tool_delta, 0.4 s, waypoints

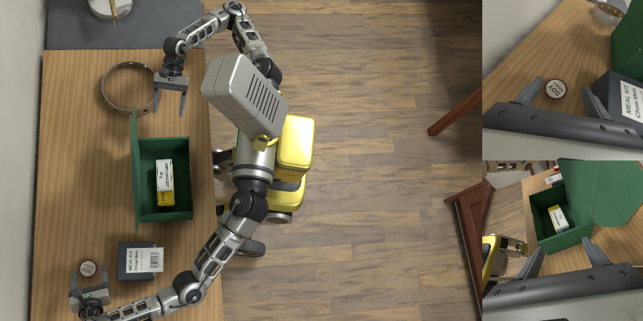R -65 1491 677, -8 57 -82, -100 0 10, 74. L -283 1575 154, -21 57 80, 97 0 25, 77. Base. Camera 1650, 11 94 32, 99 -12 0

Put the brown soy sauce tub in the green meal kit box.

R500500500 L466491551502499499500 B500500500
